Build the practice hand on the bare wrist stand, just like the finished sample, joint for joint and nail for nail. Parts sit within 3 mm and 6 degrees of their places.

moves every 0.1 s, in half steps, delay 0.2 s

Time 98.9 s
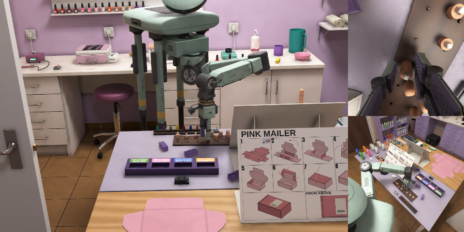C523 R528699668500600500472500596027e594633729

hold
hold
hold
hold
hold
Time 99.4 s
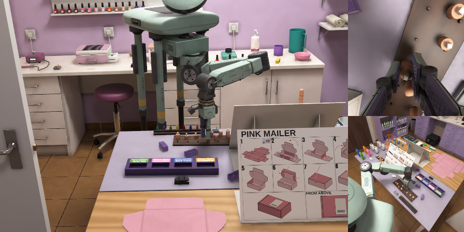C523 R528699668500600500472500596017e594633729

hold
hold
R500486500
R502468501
R514444502
R531428502
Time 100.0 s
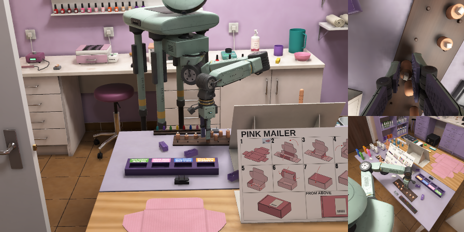C523 R528698668500600500472500596016e594633729

R547418502500498500500
R557416503
R567420503
R576426501502498499500
R586438502
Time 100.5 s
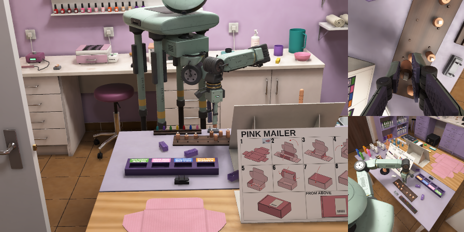C523 R537678668500600499472501596016e596626737

R594448504
R600462506
R600468504500498500500
R600472504
R604472505
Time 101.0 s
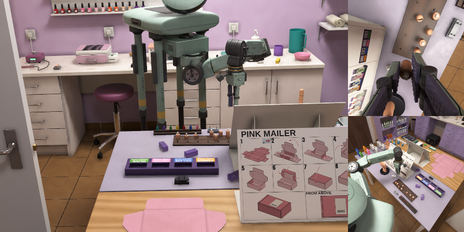C523 R561662669500600500471500596016e599623749

R602472504
R602470504501498498500
R604470505
R602472504
R604472505499498498500
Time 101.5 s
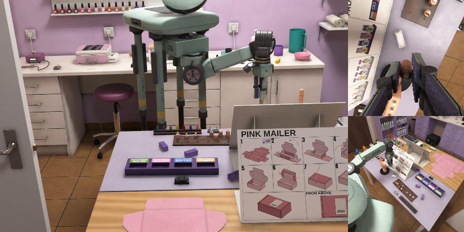C523 R589654671499600500469499595016e600623755

R600472504
R590476503
R576482501
R549498501501498496500
R527514501
